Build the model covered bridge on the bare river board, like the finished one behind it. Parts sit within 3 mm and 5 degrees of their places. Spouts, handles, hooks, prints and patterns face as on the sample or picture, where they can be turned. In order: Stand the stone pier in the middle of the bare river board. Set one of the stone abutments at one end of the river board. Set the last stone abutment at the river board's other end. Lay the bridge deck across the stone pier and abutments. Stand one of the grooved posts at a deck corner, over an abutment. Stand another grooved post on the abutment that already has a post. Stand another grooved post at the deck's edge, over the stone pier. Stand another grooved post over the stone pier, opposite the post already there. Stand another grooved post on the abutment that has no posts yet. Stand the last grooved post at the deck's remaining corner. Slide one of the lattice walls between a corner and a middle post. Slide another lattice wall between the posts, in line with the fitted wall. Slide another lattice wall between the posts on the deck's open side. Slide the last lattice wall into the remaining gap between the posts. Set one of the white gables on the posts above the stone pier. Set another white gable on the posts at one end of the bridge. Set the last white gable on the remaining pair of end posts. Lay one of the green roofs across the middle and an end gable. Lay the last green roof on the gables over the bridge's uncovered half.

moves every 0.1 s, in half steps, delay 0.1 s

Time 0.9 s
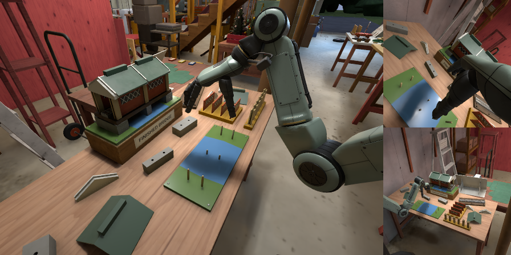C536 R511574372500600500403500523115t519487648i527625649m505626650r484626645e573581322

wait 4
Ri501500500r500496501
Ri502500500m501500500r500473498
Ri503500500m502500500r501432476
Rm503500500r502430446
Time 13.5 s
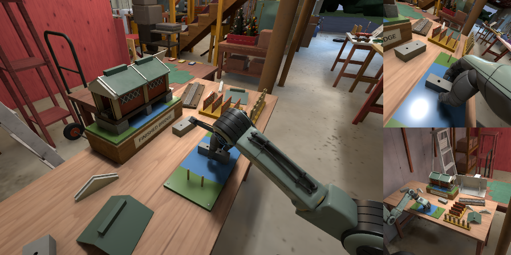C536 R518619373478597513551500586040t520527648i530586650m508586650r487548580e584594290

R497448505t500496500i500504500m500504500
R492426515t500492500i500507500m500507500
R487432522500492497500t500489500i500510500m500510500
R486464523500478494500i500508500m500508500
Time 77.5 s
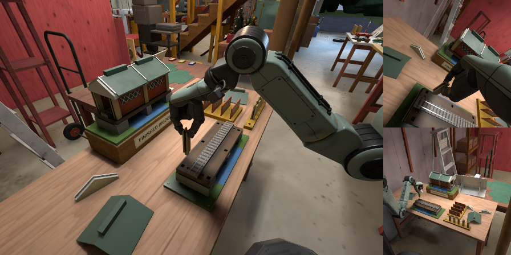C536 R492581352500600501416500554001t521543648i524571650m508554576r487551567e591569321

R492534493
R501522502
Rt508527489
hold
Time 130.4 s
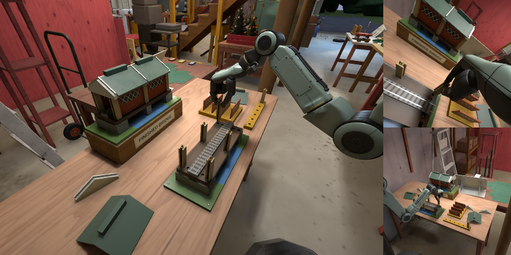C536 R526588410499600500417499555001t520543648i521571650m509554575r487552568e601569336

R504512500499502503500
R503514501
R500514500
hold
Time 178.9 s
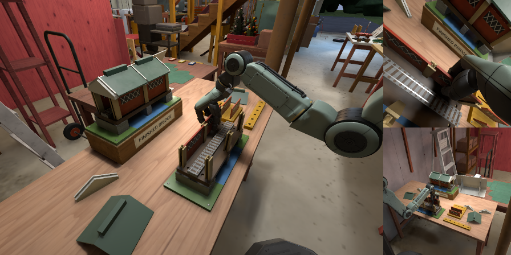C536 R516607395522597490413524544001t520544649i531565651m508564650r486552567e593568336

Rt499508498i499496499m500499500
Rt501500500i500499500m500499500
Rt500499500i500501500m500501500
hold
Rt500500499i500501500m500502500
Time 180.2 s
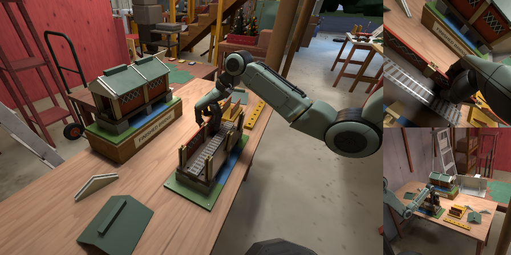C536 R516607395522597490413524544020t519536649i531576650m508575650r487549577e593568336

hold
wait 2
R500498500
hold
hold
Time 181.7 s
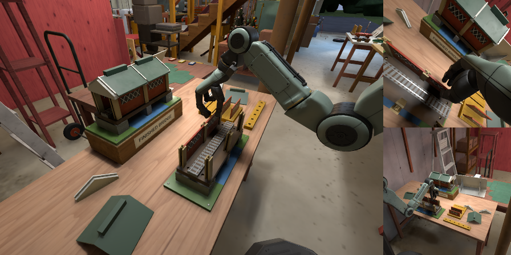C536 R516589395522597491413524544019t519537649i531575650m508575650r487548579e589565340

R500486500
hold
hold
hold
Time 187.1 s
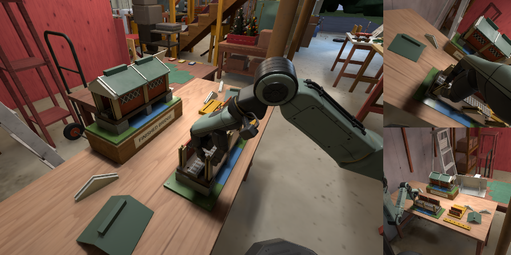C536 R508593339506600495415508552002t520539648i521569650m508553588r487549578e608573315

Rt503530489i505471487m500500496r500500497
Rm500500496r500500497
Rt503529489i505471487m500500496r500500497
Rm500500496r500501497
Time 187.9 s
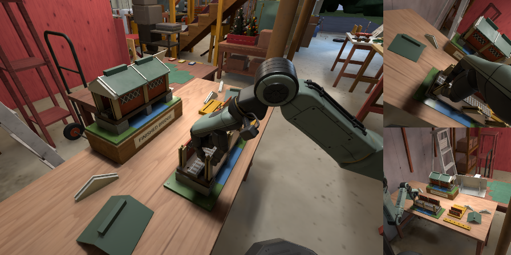C536 R508594339506600495415507552001t519541648i521569650m508553578r487550571e608573315

R504510498m500501498r500501498
R504514498
R504514498m500501499r500501499
hold
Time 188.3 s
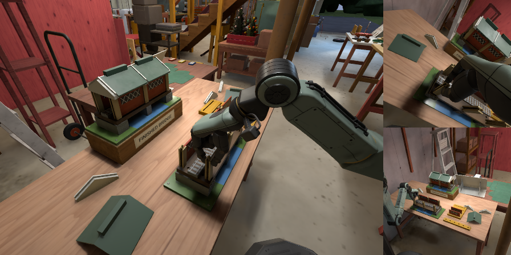C536 R509594339505600496415507552001t519541648i521569650m508554576r487551568e609573315

R504514498
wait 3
R505514497
R507516496
hold
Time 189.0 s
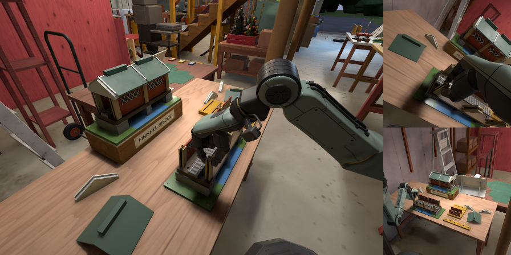C536 R509594338505600496415507552001t519541648i521569650m508554576r487551568e609573315

hold
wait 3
R504510498t502515495i502485494
R504504498t500499500i500499500
Ri500501500
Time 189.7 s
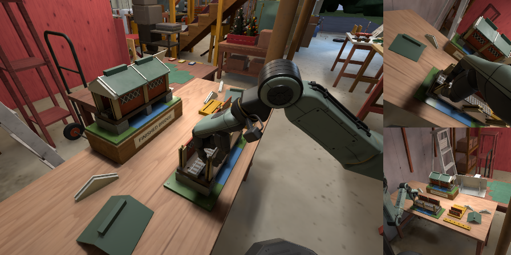C536 R509594338505600496415507552002t519540648i521569650m508554576r487551568e610573315

R502502499
Rt500501500i500501500
Rt500499500
Rt500496500i499504500m500500501r500500501
Rt501492500i499510499m500501504r500498505
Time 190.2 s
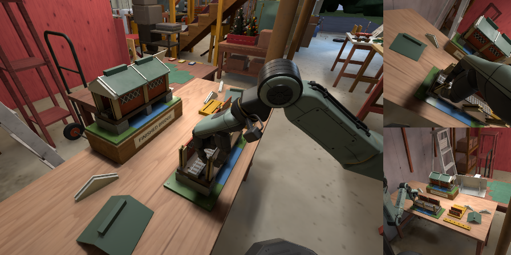C536 R510594338506600495415508552005t519538649i521572651m508554576r487551568e610573315

Rt501494500m500498508r500499506
Rt500498500i499505500m500499505r500499506
R500496500m500499507r500499506
R500478500t500501500i500499500m500500506r500499505
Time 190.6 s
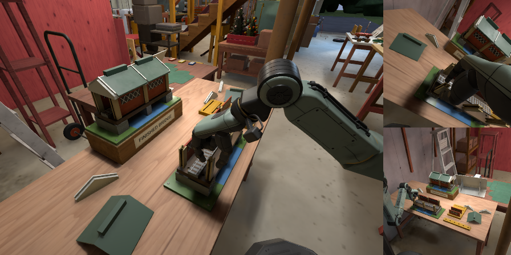C536 R510594338506600495415508552016t519532649i520581650m508553583r487550574e610573315

R501456502m500500506r500499504
R506432511
R514418522
R534436550504502503500r500500501
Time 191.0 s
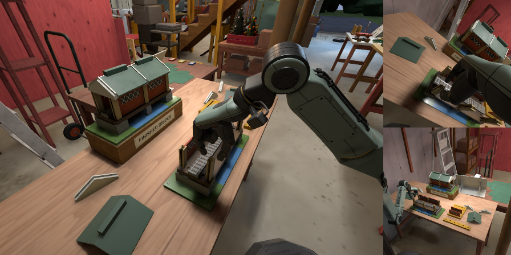C536 R510585339506600495415507552014t519533649i520580650m508553589r487549579e605573316

R551462577507502508500
R560478590507502508500
R559486588508502507500
R551508577507502505500
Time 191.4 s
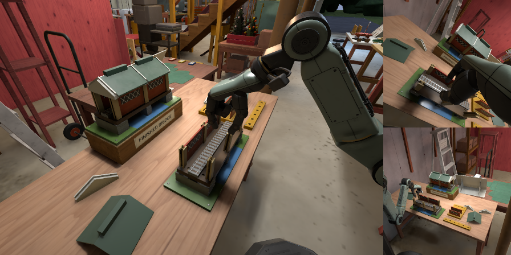C536 R520574354501600499415502553014t519533649i520580650m508553589r487549580e607573318

R540528560505504504500
R523540533504502503500
R507538510
R500524500
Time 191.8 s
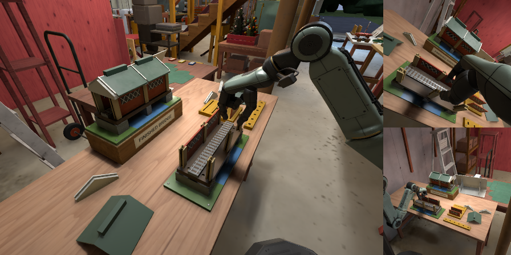C536 R528579367497600502416497555014t519533649i520580650m508553589r487549580e616574315

hold
hold
hold
hold
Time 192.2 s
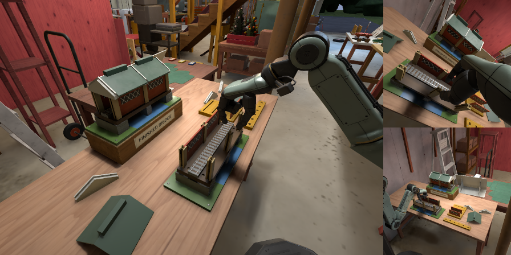C536 R528582367497600503416496554014t519533649i520580650m508553589r487549580e618574314

R500516500
R498534501t500501500i500499500
R499544503t500505500i500496500
R501544502
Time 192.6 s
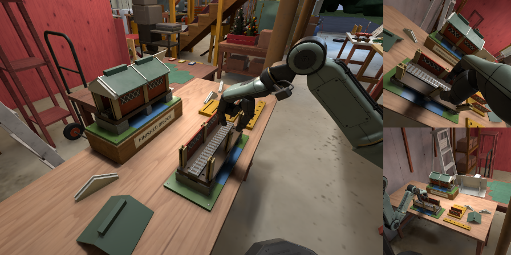C536 R528585367497600503416496554014t519533649i520580650m508553589r487549580e619574313

R502532499t500504500i500496500
R502520499t500504500i500496500
R500510500t500504500i500496500
Rt500504500i501496500
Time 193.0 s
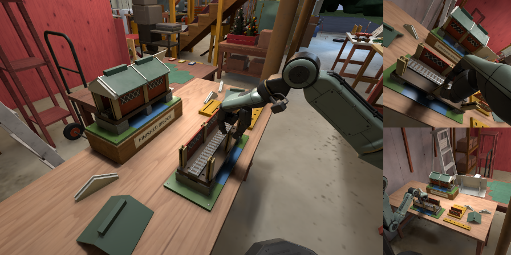C536 R528593368498600503416497554007t519538649i521575650m508553589r487549580e623573311

R500500500t500504500i501495500
Rt500501500i500499500
Rt501511496i501489496m500500499r500500498
Rt502522492i503479492m500500496r500500496
Rt503529488i505472487
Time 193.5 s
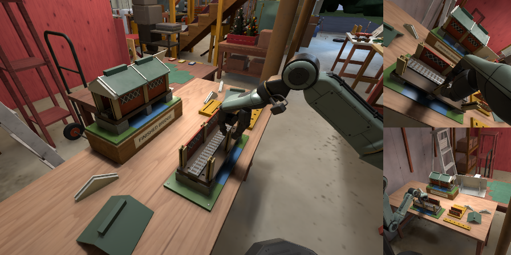C536 R528593368497600503416496555002t520541649i521572650m508553589r487549580e623573311

Rm500500496r500500496
Rt503528489i504472488m500500496r500500497
R499502498m500500496r500500497
R497504499m500500496r500501497
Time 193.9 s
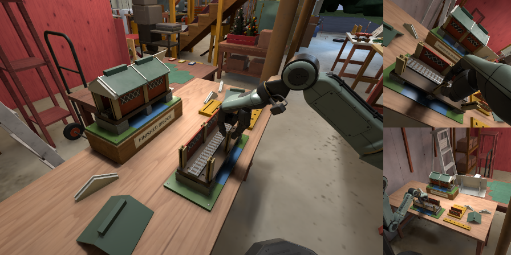C536 R529593368497600503416496555000t521543648i527571650m508553584r487549574e623573311

R499508498
R500510500t503528489m500500496r500501497
R498512501
R498514501t504527489i501472487m500500497r500501497
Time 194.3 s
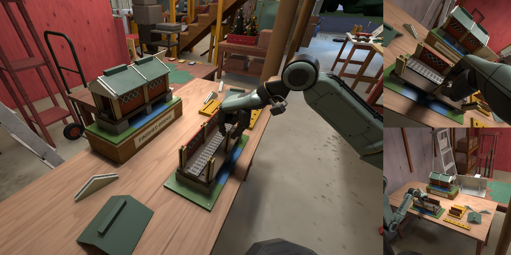C536 R528594368497600503416496555000t520543648i525571650m508553579r487550571e623573311

Rm500501498
hold
Rt506527489r500501499
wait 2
R500514500499502498500
hold
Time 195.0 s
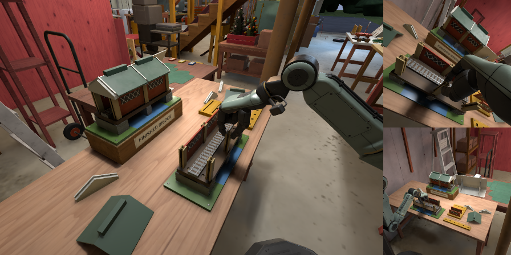C536 R528594368497600503416496555000t519543648i524571650m508554576r487552568e623573311

R500514500499502498500
R500514500499504498500
hold
R500514500499502498500
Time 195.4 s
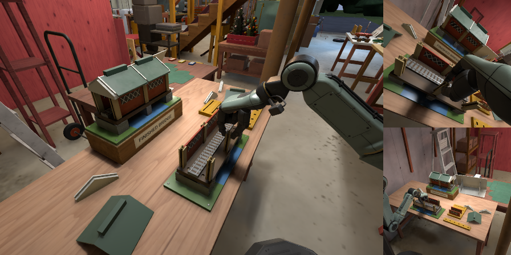C536 R528594368497600503418496556000t519543648i524571650m508554576r487552568e623573311

R500514500499504498500
hold
R502514499499502498500t508527489i503472488
hold
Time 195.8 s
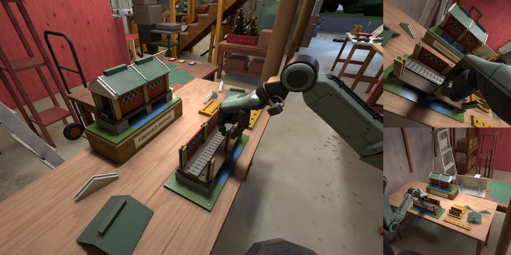C536 R528594368497600503419496558000t519543648i524571650m508554576r487552568e623573311

R500514500500504500500
hold
R502514499501504497500
hold
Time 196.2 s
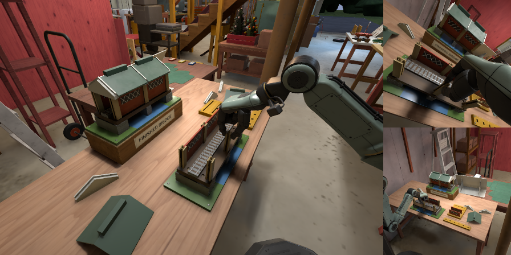C536 R528594368496600503420495560000t518543648i522571650m508554576r487552568e623573311

R501514502499504498500
Rt510528489i505473488
R501514502499504498500
hold
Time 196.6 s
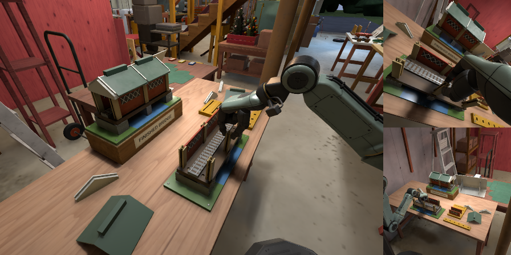C536 R528594368497600503421495561000t518543648i521571650m508554576r487552568e623573311

R503514501499504498500
hold
hold
hold
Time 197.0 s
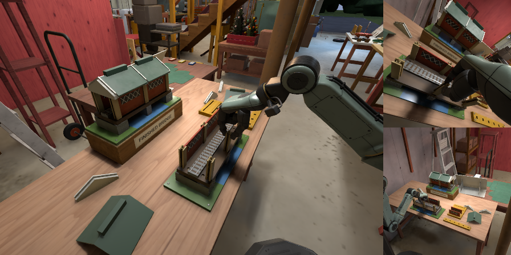C536 R528594368497600503423495563000t518543648i521571650m508554576r487552568e623573311

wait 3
R501510502t505514495i502486495
R501504502t499500500i500499500
R501502502t500499500i500501500
hold
R502500499t501500500
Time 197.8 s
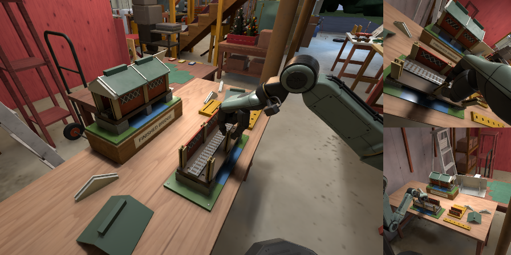C536 R528594368497600503423496563003t518541648i521573650m508554576r487552568e623574311

R502500499t501500500i500501500
Rt500495500i499504500m500500501r500500501
Rt501491500i499508500m500501504r500498505
Rm500498508r500499506
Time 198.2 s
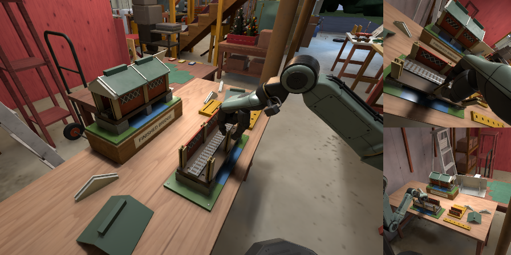C536 R528594368497600503423496563007t518538648i521576650m508554576r487551568e623573311

Rt501496500i500503500m500499505r500499506
R500496500m500499507r500499506
R500480500m499500506r500498505
R500464500i500499500m499500506r500499504
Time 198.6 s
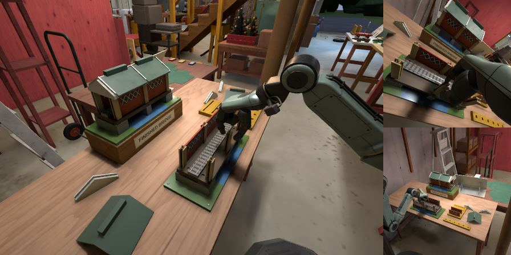C536 R528593368498600503423496563015t519532648i521581650m508553585r487549576e623573311

R500460500
R500464500
R500478500m500500501r500500501
hold
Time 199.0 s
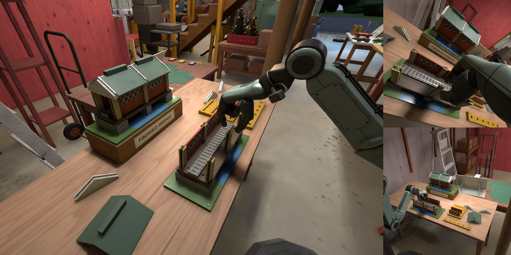C536 R528585368497600503423496563015t519533648i521580650m508553589r487549579e620574313

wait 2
Rt500499501i500502501m500500501
Rt500489503i500513503m500501514
Rt500475503i503527502m499512537
Rt500462500i507535500m498546555
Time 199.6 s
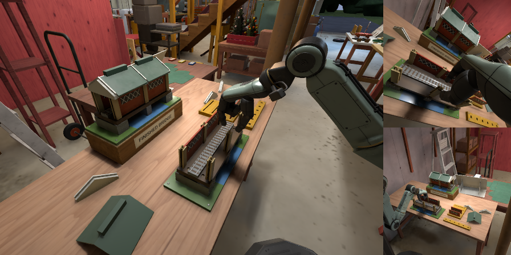C536 R528584368497600503423496563019t519530649i521584652m508552593r487549580e619574313

Rt501469497i506528497m498568544
Rt501478496i507517497m502559522
Ri504509498m502533503
Ri503505499m502512500
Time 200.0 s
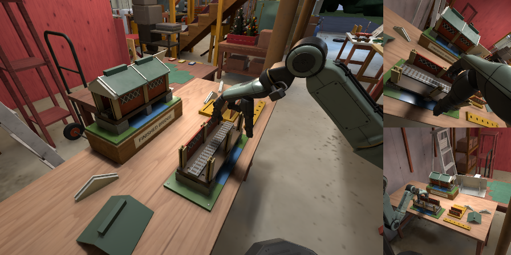C536 R528584368497600503423496563106t520492649i528620650m506614650r487549580e619574313

hold
R500500504t500504501i501494501m500495500
R502500512t500508501i500490501m500490500
R503498523t499511501i500488500m500489500
